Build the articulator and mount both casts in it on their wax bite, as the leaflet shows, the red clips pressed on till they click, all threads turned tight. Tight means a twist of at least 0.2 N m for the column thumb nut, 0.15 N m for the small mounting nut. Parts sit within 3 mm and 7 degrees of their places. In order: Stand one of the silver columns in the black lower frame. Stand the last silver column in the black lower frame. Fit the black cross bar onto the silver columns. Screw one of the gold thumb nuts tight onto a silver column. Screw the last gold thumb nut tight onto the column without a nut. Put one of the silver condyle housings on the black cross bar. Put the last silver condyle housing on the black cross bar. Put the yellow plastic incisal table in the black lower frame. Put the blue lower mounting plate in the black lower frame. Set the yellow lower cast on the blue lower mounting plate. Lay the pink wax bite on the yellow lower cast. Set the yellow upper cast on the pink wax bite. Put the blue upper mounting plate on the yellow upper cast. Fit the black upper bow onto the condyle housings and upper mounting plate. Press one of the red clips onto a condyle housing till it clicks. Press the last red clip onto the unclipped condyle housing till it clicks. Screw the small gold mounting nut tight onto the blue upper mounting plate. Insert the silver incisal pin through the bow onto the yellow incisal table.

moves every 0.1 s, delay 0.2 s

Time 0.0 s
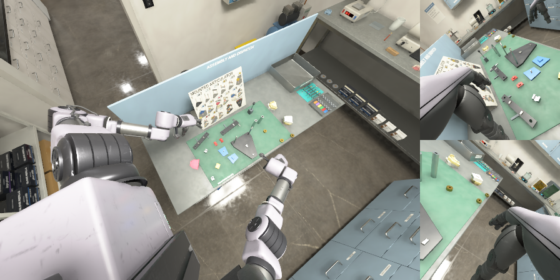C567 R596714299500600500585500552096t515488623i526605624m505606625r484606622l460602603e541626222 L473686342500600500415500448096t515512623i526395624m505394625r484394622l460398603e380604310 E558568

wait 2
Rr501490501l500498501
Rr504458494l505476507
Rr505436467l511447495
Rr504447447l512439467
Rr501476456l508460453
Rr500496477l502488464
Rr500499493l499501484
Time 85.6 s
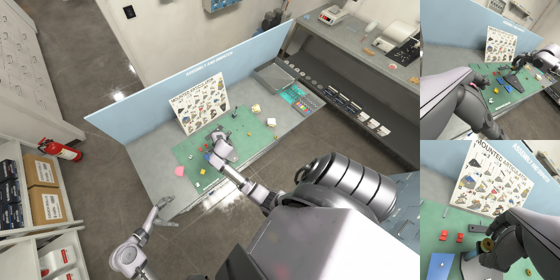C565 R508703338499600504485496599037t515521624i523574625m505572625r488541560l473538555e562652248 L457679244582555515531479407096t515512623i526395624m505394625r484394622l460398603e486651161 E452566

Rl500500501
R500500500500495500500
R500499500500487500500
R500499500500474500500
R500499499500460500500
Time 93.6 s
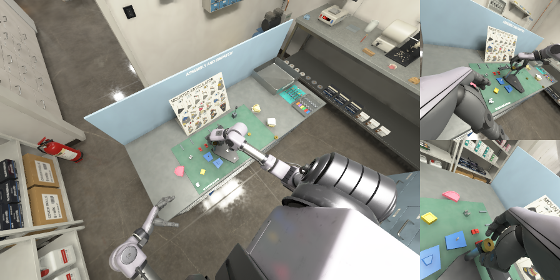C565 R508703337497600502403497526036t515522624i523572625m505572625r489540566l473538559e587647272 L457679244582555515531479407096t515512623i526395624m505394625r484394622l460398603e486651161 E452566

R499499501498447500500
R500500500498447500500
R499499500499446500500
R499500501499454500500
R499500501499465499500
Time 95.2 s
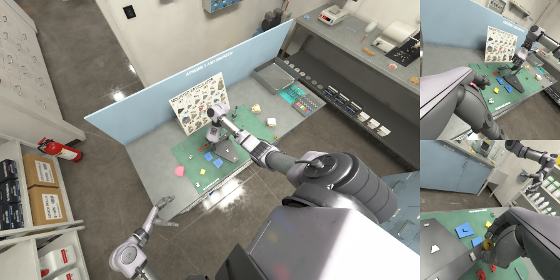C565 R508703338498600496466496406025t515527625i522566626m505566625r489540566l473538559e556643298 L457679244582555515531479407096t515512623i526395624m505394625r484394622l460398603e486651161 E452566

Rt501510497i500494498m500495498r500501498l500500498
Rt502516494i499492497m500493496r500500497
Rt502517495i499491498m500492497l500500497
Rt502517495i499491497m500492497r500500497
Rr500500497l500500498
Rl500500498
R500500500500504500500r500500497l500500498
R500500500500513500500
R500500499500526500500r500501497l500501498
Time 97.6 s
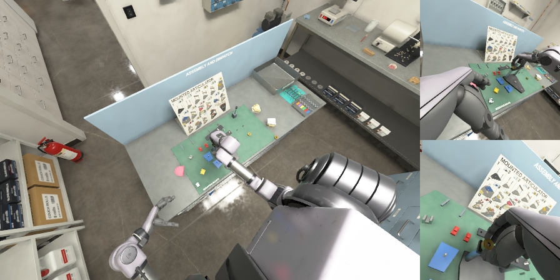C565 R507703337498600502458497591019t514530624i522564625m505563625r488542556l472539551e569652251 L457679244582555515531479407096t515512623i526395624m505394625r484394622l460398603e486651161 E452566

hold
hold
hold
Rt501509498i500495499m500496499
Rt500501500i500500501m500500501
Rt500499500i500501500m500501500
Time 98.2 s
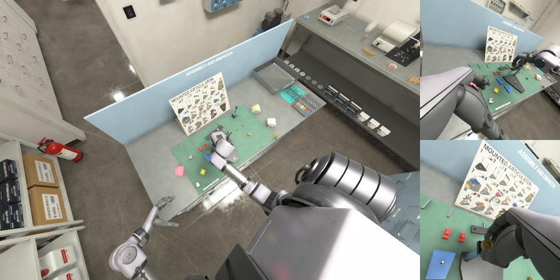C565 R507703338499600504476496597020t515529625i522564625m505563626r488543556l472540551e564652248 L457679244582555515531479407096t515512623i526395624m505394625r484394622l460398603e486651161 E452566

R500501500
Rt500499499i500501499m500501499
Rt500499500i500501500m500501500
Rt500495500i501505500m500506500
Rt500494500i501507500m500508500r500498505l500499504
Ri501505500r500497506l501498505
Rt500498500m500503500r500497507l501498506
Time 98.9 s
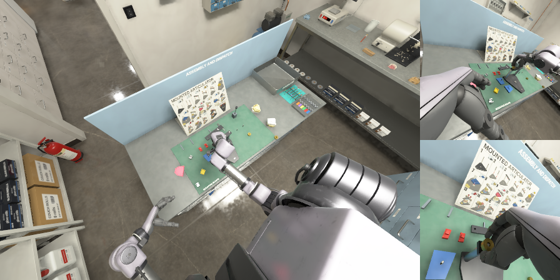C565 R507703338499600504476496597025t515526624i522567625m505566625r488543556l472540551e564652248 L457679244582555515531479407096t515512623i526395624m505394625r484394622l460398603e486651161 E452566

Rr500499506l500499504
Rl500499503
Rl500500502
hold
R500500500500496500500r500500501l500500501
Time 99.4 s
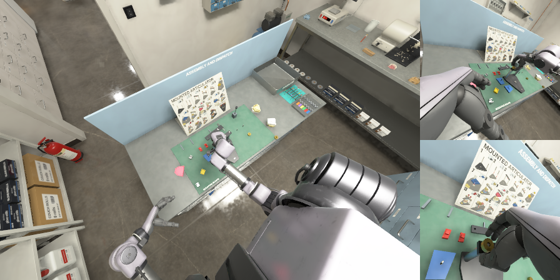C565 R507703338499600504476496597036t515521624i523572625m505572625r489540565l473538558e564652248 L457679244582555515531479407096t515512623i526395624m505394625r484394622l460398603e486651161 E452566

R500500500499488500500
R501499500499474500500
R501498500500460500500
R501498500500451500500
R501498500500448500500
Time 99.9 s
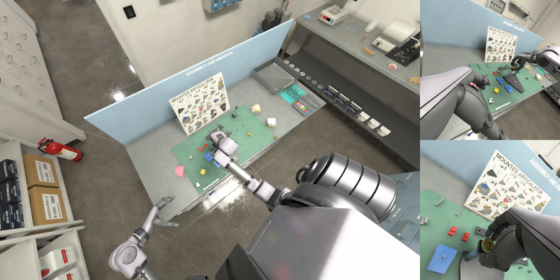C565 R507703337499600503459497591035t515522624i523572625m505572625r489540566l473538560e569652251 L457679244582555515531479407096t515512623i526395624m505394625r484394622l460398603e486651161 E452566

R501498501499448501500
R501498501499447501500
R501498502499447501500
R500498502499447501500
R500499502499447501500
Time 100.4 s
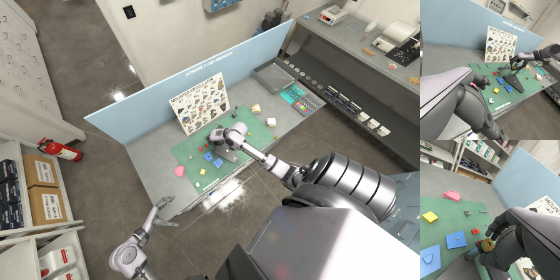C565 R508703337498600502403497524035t515522624i523572625m505572625r489540566l473538560e586647273 L457679244582555515531479407096t515512623i526395624m505394625r484394622l460398603e486651161 E452566

R499499501499448500500
R499499500499447500500
R499499500498447500500
R500499501498454499500
R499500501499465499500
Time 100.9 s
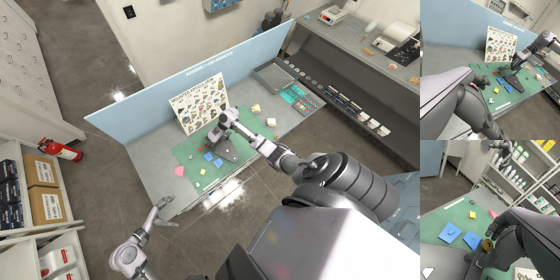C565 R508703338497600499429497430035t515522624i523572625m505572625r489540566l473538560e574644293 L457679244582555515531479407096t515512623i526395624m505394625r484394622l460398603e486651161 E452566

R500501500500478499500
hold
hold
hold
Rt500504500i500497500m500497500
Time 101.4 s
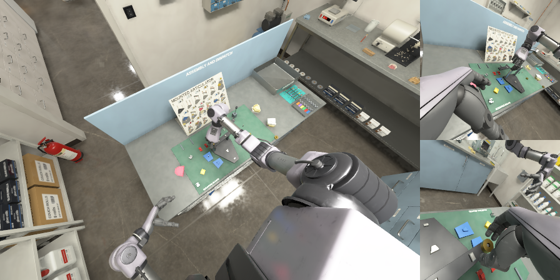C565 R508703338498600497466496406035t515522624i523572625m505572625r489540566l473538560e557643298 L457679244582555515531479407096t515512623i526395624m505394625r484394622l460398603e486651161 E452566

Rt500507500i499494500m500493500
Rt500510500i499491500m500490500
Rt500503500i500499500m500499500
Rt501508498i500496499m500497499r500500498l500500498
Rt501514496i500494498m500495497r500500497
Rt502517495i499492498m500492497l500500497
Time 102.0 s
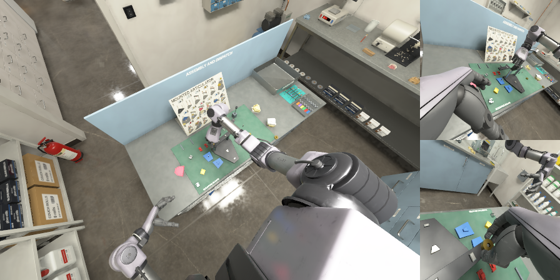C565 R508703338499600497466496406023t515528625i522566625m505566625r489540566l473538560e556643298 L457679244582555515531479407096t515512623i526395624m505394625r484394622l460398603e486651161 E452566

R500500500t502515495r500500497
Rt502516495i499492498m500493498r500500497l500500498
Rl500500498
Rr500500497l500500498
Rl500500498
R500500500500504500500r500501497l500501498
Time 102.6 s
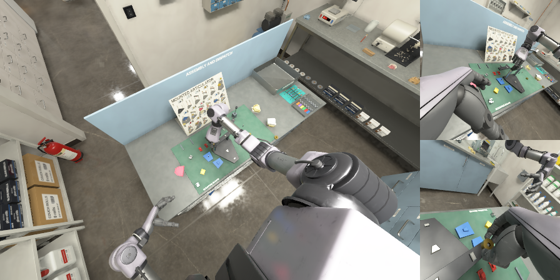C565 R508703338499600497466496406019t515531624i522564625m505564625r489540561l473538556e556643298 L457679244582555515531479407096t515512623i526395624m505394625r484394622l460398603e486651161 E452566

R499500499500513500500
R499500499500526500500
R499500499500539500500r500501498l500501498
R499500499500548500500
R499499499500552501500
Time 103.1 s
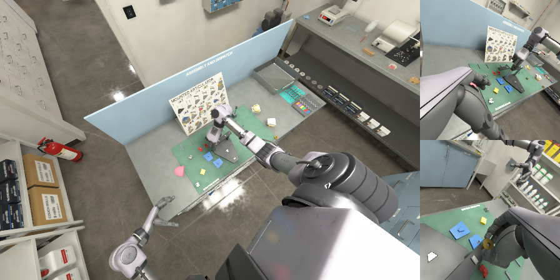C565 R508703338498600497443497418019t515530624i522564625m505564625r488541558l473538553e562643297 L457679244582555515531479407096t515512623i526395624m505394625r484394622l460398603e486651161 E452566

R499499499500552501500r500502499l500501499
R499499500501552501500
R499499500501552501500
R499499500501553501500
R499500500501553500500
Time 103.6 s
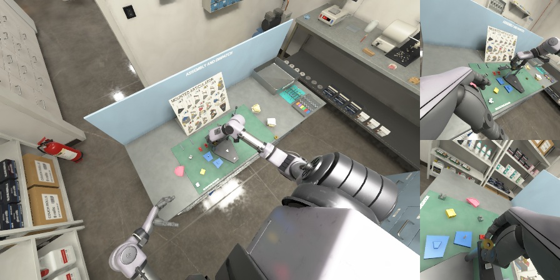C565 R508703338497600499400497495019t515530624i522564625m505564625r488543555l472540551e585644284 L457679244582555515531479407096t515512623i526395624m505394625r484394622l460398603e486651161 E452566

R498500500502552500500
R498500500502552499500
R498500500501553499500
R499500501501546499500
R499501501501535499500
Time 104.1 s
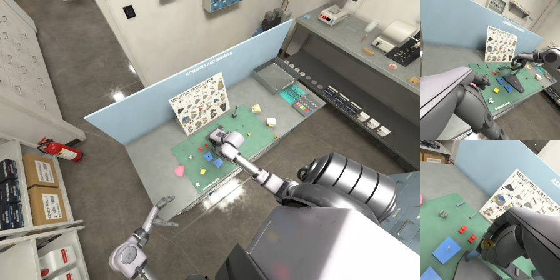C565 R507703337497600502429497571019t514530624i522564625m505564625r488543555l472540551e578650258 L457679244582555515531479407096t515512623i526395624m505394625r484394622l460398603e486651161 E452566

R500501501501521499500
hold
hold
hold
Rt501508498i500496499m500497499
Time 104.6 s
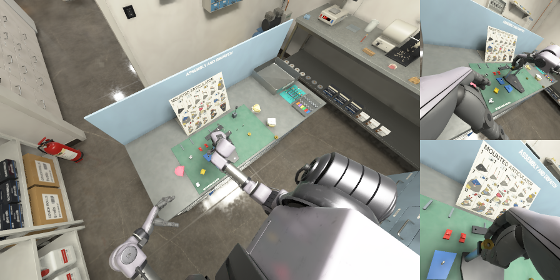C565 R507703338498600503475496597019t514530624i522564625m505564625r488543555l472540551e565652249 L457679244582555515531479407096t515512623i526395624m505394625r484394622l460398603e486651161 E452566

R500501501500500499500t499500500i500499500m500499500
Rt500499500i500501500m500501500
hold
Rt500500499i500502500m500502500
Ri500502500m500502500
Rt500496500i500505500m500505500
Rt501493500i501506500m500506500r500498505l500499504
Rr500497506
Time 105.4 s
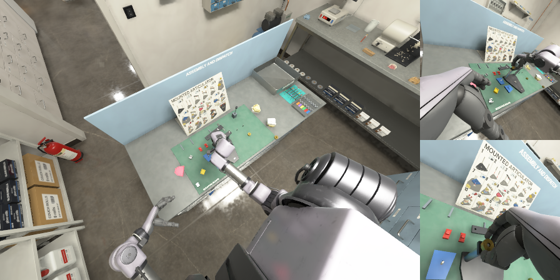C565 R507703338499600503475496597023t514528624i522566625m505565625r488543555l472540551e564652249 L457679244582555515531479407096t515512623i526395624m505394625r484394622l460398603e486651161 E452566

Rt501497500r500499506l500499505
Rr500499505l500499505
Rr500499505
Rl500499503
hold
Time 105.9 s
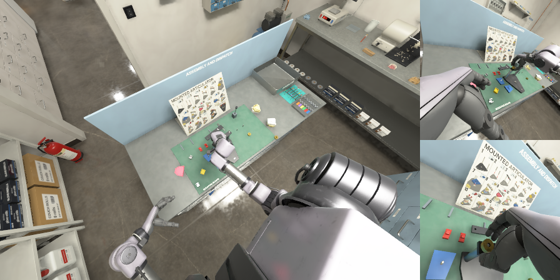C565 R507703338499600503475496597036t515521624i523572625m505572625r488541561l473539555e564652249 L457679244582555515531479407096t515512623i526395624m505394625r484394622l460398603e486651161 E452566

R500500500500495500500
R500500499500487500500
R501499499500475500500
R501499500500461500500
R501498501500452500500
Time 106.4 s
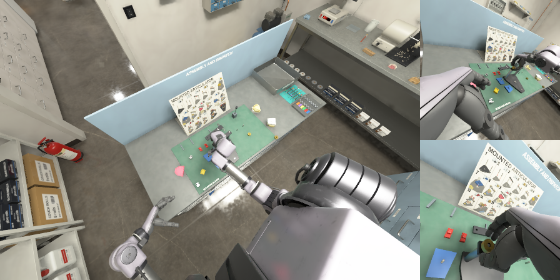C565 R507703338499600503467496594036t515522624i523572625m505572625r489540566l473538559e566652250 L457679244582555515531479407096t515512623i526395624m505394625r484394622l460398603e486651161 E452566

R501498501500447500500
R501498501499447501500
R501498501499447501500
R501498501499448501500
R500498501499448501500
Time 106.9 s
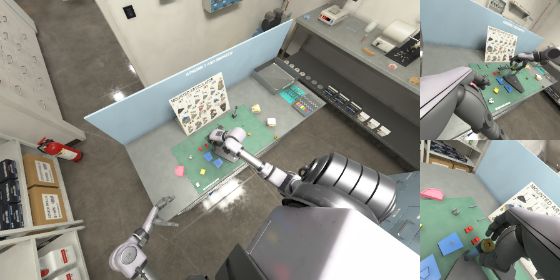C565 R507703338498600503413497549036t515522624i523572625m505572625r489540566l473538559e584648268 L457679244582555515531479407096t515512623i526395624m505394625r484394622l460398603e486651161 E452566

R500499501498448500500
R499499501498447500500
R499499501499447500500
R499499501499447500500
R500499500499454500500
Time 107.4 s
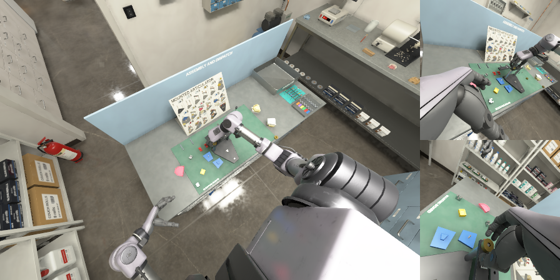C565 R508703338497600499413497451036t515522624i523572625m505572625r489540566l473538559e579644291 L457679244582555515531479407096t515512623i526395624m505394625r484394622l460398603e486651161 E452566

R499500501499465499500
R501501501499479498500
R500501500499491499500
hold
hold
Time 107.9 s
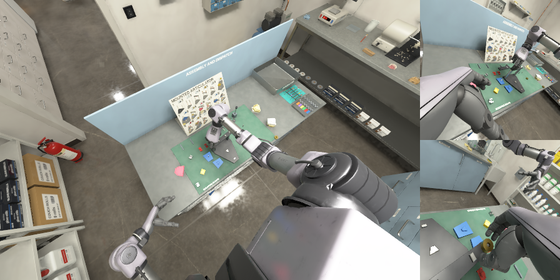C565 R508703338498600497464496407036t515522624i523572625m505572625r489540566l473538559e557643298 L457679244582555515531479407096t515512623i526395624m505394625r484394622l460398603e486651161 E452566

R500499500500500499500
hold
hold
Rt500502500i500497500m500497500
Rt500506500i499494500m500494500
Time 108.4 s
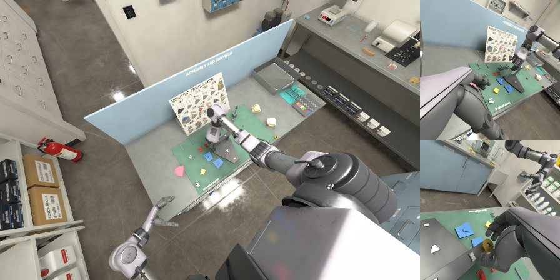C565 R508703338499600496466496406036t515522624i523572625m505572625r489540566l473538559e556643298 L457679244582555515531479407096t515512623i526395624m505394625r484394622l460398603e486651161 E452566

Rt500509500i499491500m500491500
Rt500509500i500496500m500496500
Rt500502500i500495500m500495500
Ri500499500m500499500
Rt500507498i500496499m500495498r500500498l500500499
Rt501514496i500494498m500493497r500500497l500500497
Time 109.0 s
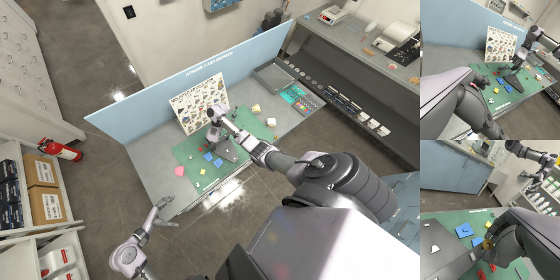C565 R508703338499600496466496406022t515528624i522564626m505565626r489540566l473538559e556643298 L457679244582555515531479407096t515512623i526395624m505394625r484394622l460398603e486651161 E452566

Rt501515496i499493498m500493497
Rt502516496i499492498m500491497r500500497
Rr500500497l500500498
Rt501512496i500494498m500492497l500500498
R500500500500505500500t501510498i500495499m500494498r500500497l500500498
R500501500500513500500l500501498
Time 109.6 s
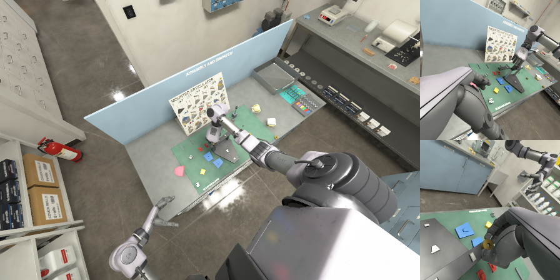C565 R508703338499600496466496406019t515530624i522563625m505564625r489540561l473538556e556643298 L457679244582555515531479407096t515512623i526395624m505394625r484394622l460398603e486651161 E452566

R500501500500526500500r500501497l500501498
R500500499501539500500t501511496m500493497l500501498
R500500498501548500500t501513496i499493498m500492497r500501498l500501498
R500500499500552501500t501514495i499492497r500501499
R500500499500552501500t501516496m500491497r500501499l500501499
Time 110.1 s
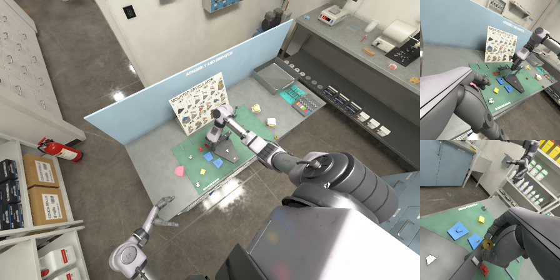C565 R508703338499600497437497422019t515530624i522563626m505564625r488541557l473539553e567643296 L457679244582555515531479407096t515512623i526395624m505394625r484394622l460398603e486651161 E452566

R500500500500552501500r500502499l500501499
R499500500501553501500
R500500500501553501500
R499500499501552501500
R499500499501553500500
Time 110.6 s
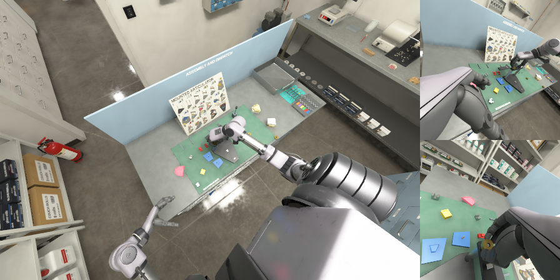C565 R507703338497600499400497504019t515530624i522563625m505564625r488543556l472540551e586645280 L457679244582555515531479407096t515512623i526395624m505394625r484394622l460398603e486651161 E452566

R499500499501552500500
R499501500501551499500
R499501500501546499500
R500501500501535499500
R500502500501521499500t503515495m500490496
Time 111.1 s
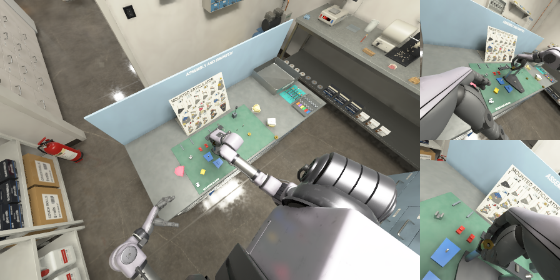C565 R507703337497600502436497576019t514530624i522563625m505564626r488543556l472540551e574651254 L457679244582555515531479407096t515512623i526395624m505394625r484394622l460398603e486651161 E452566

R500502500501510499500
hold
hold
Rt501512497i500495499m500493498
Rt500504499i500498500m500498499
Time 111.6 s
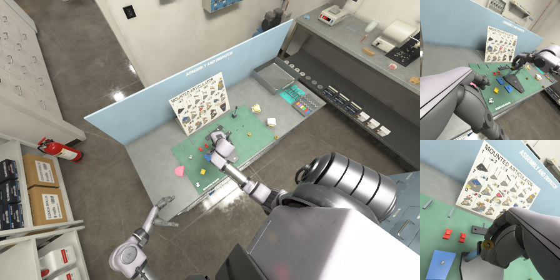C565 R507703338499600504475496597018t515530624i522563625m505563625r488543556l472540551e564652249 L457679244582555515531479407096t515512623i526395624m505394625r484394622l460398603e486651161 E452566

Rt500499500i500501500m500501500
hold
Ri500501500m500501500
Rt500499500i500501500m500501500
Rt500497500i500503500m500503500
Rt500493500i501508500m500508500r500499503l500499502
Rt500494500m500507500r500498506l500499504
Rm500504500r500497507l500499504
Rt500499500r500498506l500499505
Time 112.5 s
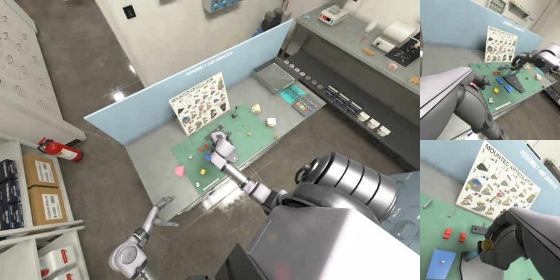C565 R507704338499600504475496597028t515525624i522567625m505568625r488543556l472540551e564652249 L457679244582555515531479407096t515512623i526395624m505394625r484394622l460398603e486651161 E452566

Rr500499504l500499504
Rr500500503l500499504
hold
R500500500500498500500
R500499500500491500500
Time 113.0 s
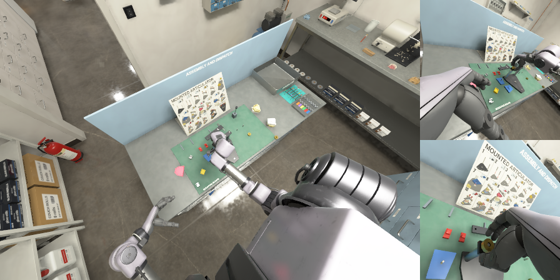C565 R507704338499600504475496597036t515521624i523572625m505572626r489540565l473538558e564652249 L457679244582555515531479407096t515512623i526395624m505394625r484394622l460398603e486651161 E452566

R501499500500482500500
R501499500500467500500
R500499500500456500500
R501498500499450501500
R501498500499447501500
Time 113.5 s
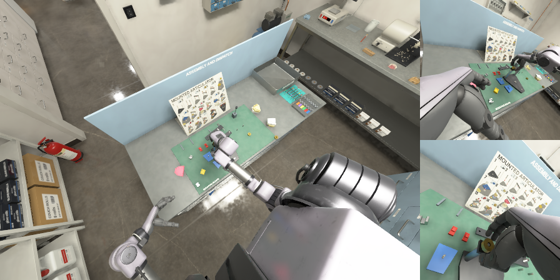C565 R507703337499600503450496587036t515521624i523572625m505572626r489540566l473538559e571651252 L457679244582555515531479407096t515512623i526395624m505394625r484394622l460398603e486651161 E452566

R501497501499448501500
R501498502499448501500
R501498502499449501500
R500499502499449500500
R499499501499447500500
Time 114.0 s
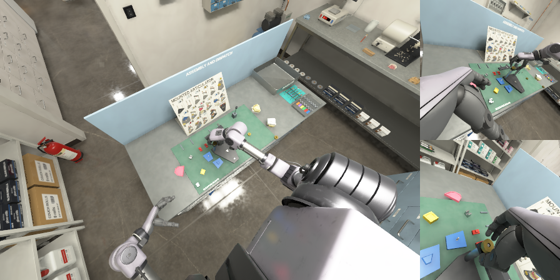C565 R507703338497600501401497513036t515521624i523572625m505572626r489540566l473538559e587646276 L457679244582555515531479407096t515512623i526395624m505394625r484394622l460398603e486651161 E452566

R499499501499447500500
R500499500498448500500
R500499500498450499500
R499500501499459499500
R500501501499472499500
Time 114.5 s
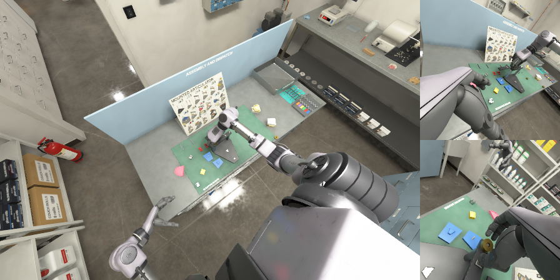C565 R508703338497600498429497429036t515521624i523572625m505572626r489540566l473538559e571644295 L457679244582555515531479407096t515512623i526395624m505394625r484394622l460398603e486651161 E452566

R501501500499485499500
hold
hold
hold
Rt500503500i500497500m500496500
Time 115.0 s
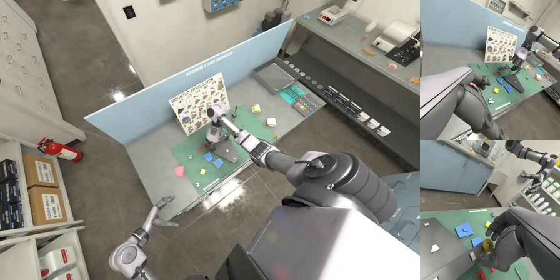C565 R508703338498600496467496406036t515521624i523572625m505572626r489540566l473538559e556643299 L457679244582555515531479407096t515512623i526395624m505394625r484394622l460398603e486651161 E452566

Rt500507500i499494500m500493500
Rt500510500i499491500m500493500
Rt500506500i500496500m500494500
Rt500503500i500495500m500495500
Ri500499500m500498499
Rt500507498i500497499m500496498r500500499l500500499
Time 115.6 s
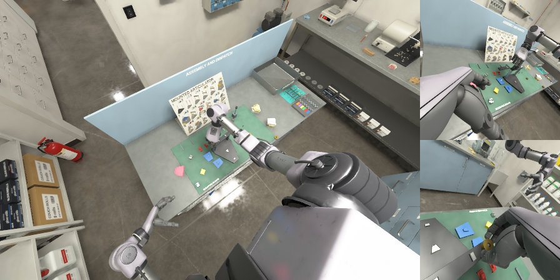C565 R508703338499600496467496406022t515528624i522565625m505565626r489540566l473538559e556643299 L457679244582555515531479407096t515512623i526395624m505394625r484394622l460398603e486651161 E452566

Rt501513496i500495498m500494497r500500497l500500497
Rt501515495i500494498
Rt501515496i499493498m500492497r500500497
Rr500500497l500500498
Rl500500498
R499500500500505500500t501515495m500492497r500500497l500500498
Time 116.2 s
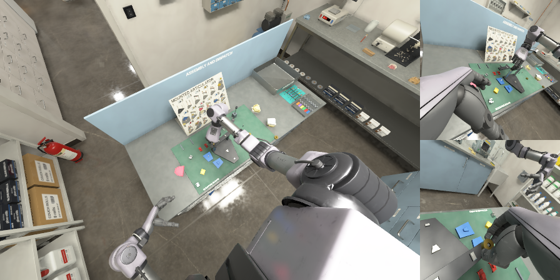C565 R508703338499600496467496406019t515530624i522563625m505564625r489540562l473538556e556643299 L457679244582555515531479407096t515512623i526395624m505394625r484394622l460398603e486651161 E452566

R499500500500513500500t501516495r500501497l500501498
R500500499501526500500l500501498
R499500498501539500500i499493498r500501498l500501498
R499499498500548501500
R499499499500550501500r500501498l500501498
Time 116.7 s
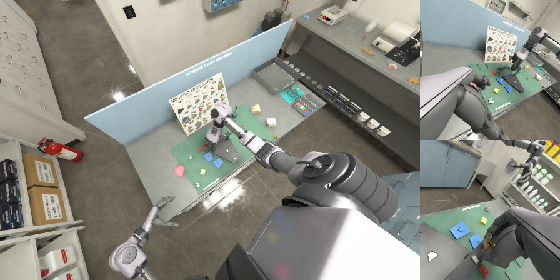C565 R508703338499600497443497418018t515530624i522563625m505564625r488541558l473539553e562643297 L457679244582555515531479407096t515512623i526395624m505394625r484394622l460398603e486651161 E452566

R499499499500551501500
R499499500500551501500
R499499500501551501500
R499499500501551501500
R499499499501551500500
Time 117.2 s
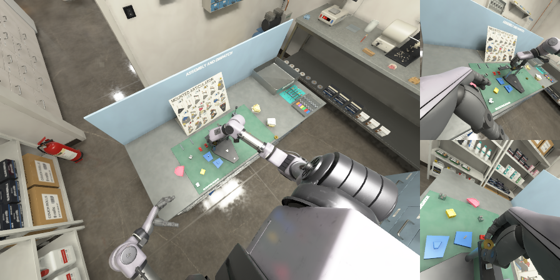C565 R508703338497600499400497494018t514530624i522563625m505564625r488542556l472540551e585644285 L457679244582555515531479407096t515512623i526395624m505394625r484394622l460398603e486651161 E452566

R498499500502551500500
R498500499502552499500
R498500500501552499500
R499500500501545499500t503515495m500490496r500501500
R500501500502534499500
